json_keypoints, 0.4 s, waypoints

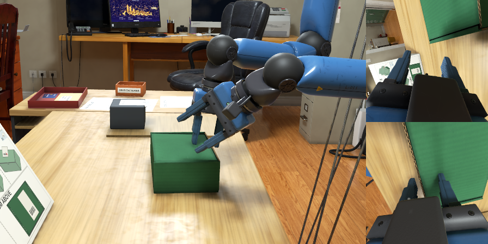R 419 -29 79, 14 1 -99, 99 4 14, 44. L 465 151 152, 71 -35 -62, -49 38 -78, 64. Base. Camera 542 1072 421, -6 -96 -26, -100 5 2
{"right": {"points": [401.3, -29.3, 197.7, 386.7, -29.8, 74.3, 450.3, -27.5, 83.5]}, "left": {"points": [379.9, 192.9, 225.5, 444.0, 166.8, 118.9, 485.3, 135.1, 184.4]}, "base": [0.0, 0.0, 0.000]}

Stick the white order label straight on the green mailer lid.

{"right": {"points": [392.7, -75.1, 257.0, 391.7, -75.1, 132.8, 453.9, -73.3, 148.9]}, "left": {"points": [380.5, 193.0, 225.2, 453.9, 158.7, 134.0, 475.7, 142.4, 168.1]}, "base": [-0.1, 0.0, 0.000]}
